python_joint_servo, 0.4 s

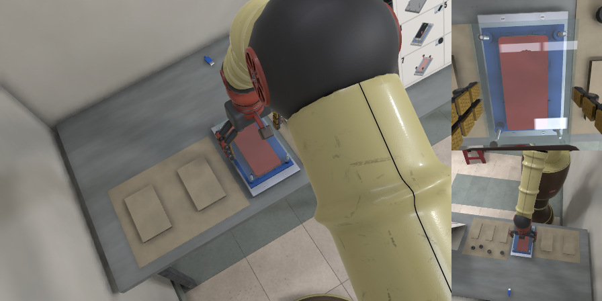R joints 37 33 29 86 0 32 -10, 506 -359 62, -1 0 -100, -46 -89 0, 125. Torso joints 330. Base. Camera 236 -27 900, 33 -29 -90, -82 -55 -13
arm.servo_j([0.648, 0.571, 0.499, 1.510, 0.000, 0.564, -0.172])
arm.gripper.move(0.125)
torso.move(0.330)
base.move(0.000, 0.000, 0.000)

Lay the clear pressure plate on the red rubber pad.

arm.servo_j([0.647, 0.599, 0.508, 1.496, 0.000, 0.541, -0.171])
arm.gripper.move(0.117)
